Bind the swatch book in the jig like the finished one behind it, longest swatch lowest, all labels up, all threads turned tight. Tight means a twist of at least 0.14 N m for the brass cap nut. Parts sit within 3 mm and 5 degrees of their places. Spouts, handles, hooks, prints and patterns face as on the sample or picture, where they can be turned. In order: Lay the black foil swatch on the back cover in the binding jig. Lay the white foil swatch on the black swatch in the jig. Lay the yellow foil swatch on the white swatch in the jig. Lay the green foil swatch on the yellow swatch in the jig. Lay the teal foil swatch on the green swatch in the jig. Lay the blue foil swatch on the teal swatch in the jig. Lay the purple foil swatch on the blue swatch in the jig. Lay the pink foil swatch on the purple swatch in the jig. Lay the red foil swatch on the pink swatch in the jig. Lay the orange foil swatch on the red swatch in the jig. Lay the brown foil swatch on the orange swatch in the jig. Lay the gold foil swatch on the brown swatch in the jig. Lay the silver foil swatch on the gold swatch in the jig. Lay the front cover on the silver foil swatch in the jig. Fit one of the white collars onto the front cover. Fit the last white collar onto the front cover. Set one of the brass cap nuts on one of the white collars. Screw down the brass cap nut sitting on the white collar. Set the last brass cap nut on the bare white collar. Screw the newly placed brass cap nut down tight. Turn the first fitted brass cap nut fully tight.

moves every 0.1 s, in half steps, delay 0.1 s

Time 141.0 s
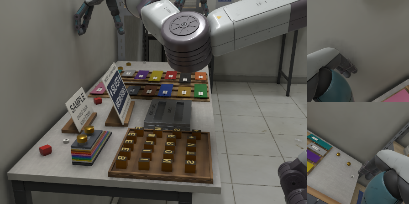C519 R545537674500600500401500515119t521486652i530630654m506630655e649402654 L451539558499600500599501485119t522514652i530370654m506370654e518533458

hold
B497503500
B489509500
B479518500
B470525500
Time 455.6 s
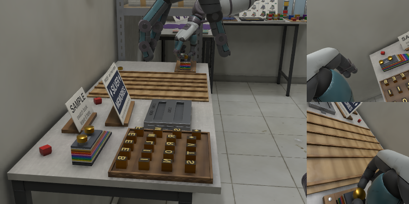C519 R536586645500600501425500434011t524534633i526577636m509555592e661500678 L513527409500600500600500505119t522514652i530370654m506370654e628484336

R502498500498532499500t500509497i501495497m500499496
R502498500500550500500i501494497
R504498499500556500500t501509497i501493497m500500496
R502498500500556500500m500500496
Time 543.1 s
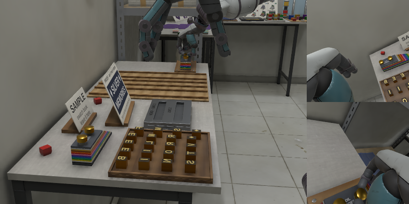C519 R539586658500600499448500585011t523535633i526578636m509554580e658504678 L513527409500600500600500505119t522514652i530370654m506370654e628484336

Rt500498500i499507499m500500508
Rt500501500i499504499m500500508
R500490500m500500507
R500478500i500499500m500501505
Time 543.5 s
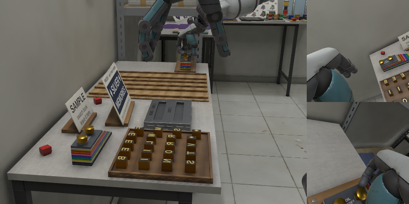C519 R539586658500600500448500585017t524531633i525585635m509554588e658504678 L513527409500600500600500505119t522514652i530370654m506370654e628484336

R500464500
R500454500
R502454500
R502464501
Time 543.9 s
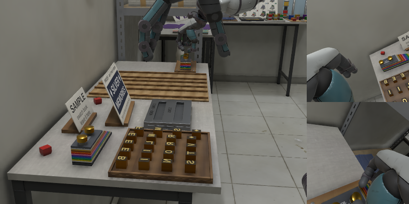C519 R539579658500600500448500585016t524533633i526584635m509555592e659503678 L513527409500600500600500505119t522514652i530370654m506370654e628484336

R500480502
hold
hold
hold
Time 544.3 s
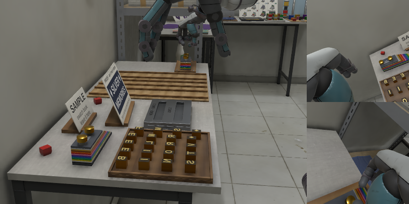C519 R539574658500600500448500585016t524533633i526584635m509555592e660502678 L513527409500600500600500505119t522514652i530370654m506370654e628484336

Ri500500501
Rt501497504i500505507m499500505
Rt501485515i501519517m498502525
Rt500469520i501535518m498527551
Rt501461513i504538509m501566553
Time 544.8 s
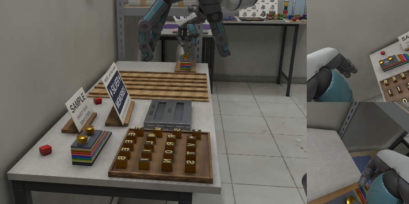C519 R539574658500600500448500585024t524528639i525592645m508554602e660502678 L513527409500600500600500505119t522514652i530370654m506370654e628484336

Rt499469503i507521502m502564533
Rt497484499i507508499m502545510
Rt497494499i504502500m501520500
Ri502502499
